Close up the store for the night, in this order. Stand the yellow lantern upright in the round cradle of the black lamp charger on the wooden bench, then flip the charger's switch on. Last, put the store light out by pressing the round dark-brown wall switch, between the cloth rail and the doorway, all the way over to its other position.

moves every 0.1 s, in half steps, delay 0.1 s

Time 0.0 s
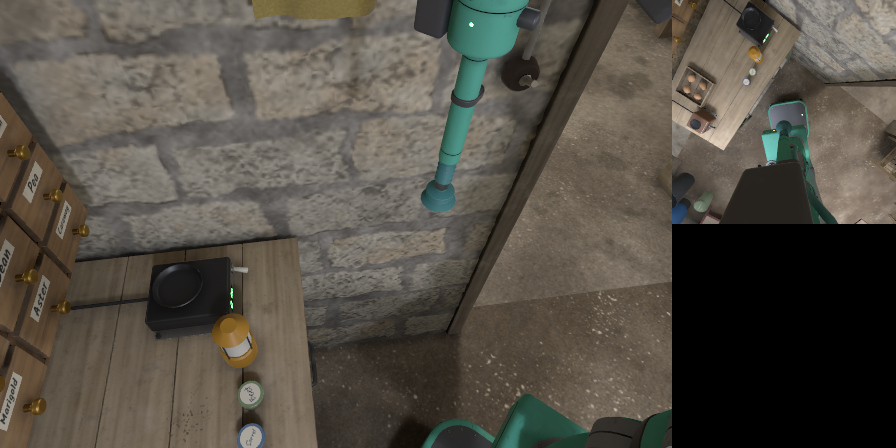C553 R521583318500600500561500579040e586558269

hold
R495510505498504500500
R484528512495508503500
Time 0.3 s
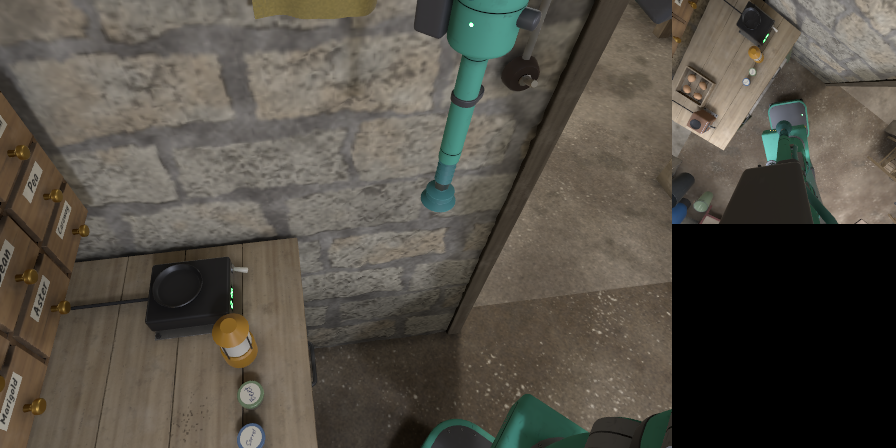C553 R521583318500600500562500579040e586558269

R472550519490512509500
R463568524486516512500
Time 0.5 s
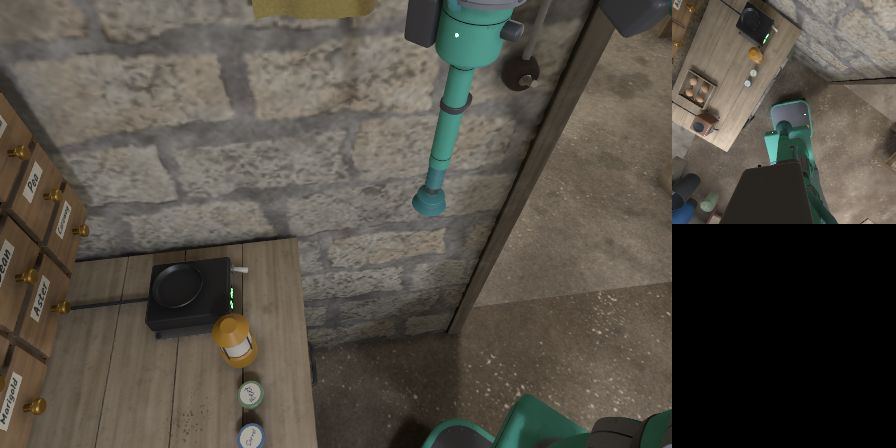C553 R518589320497600496565505576040e586558269

R457576527486520512500
R454580530484522512500
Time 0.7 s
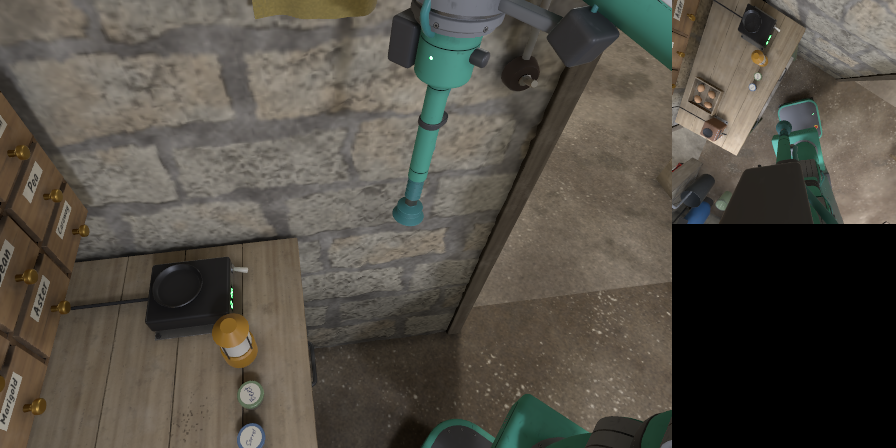C553 R513597323493599491570512570040e585558270

R454582530484522512500
R454584530484522512500
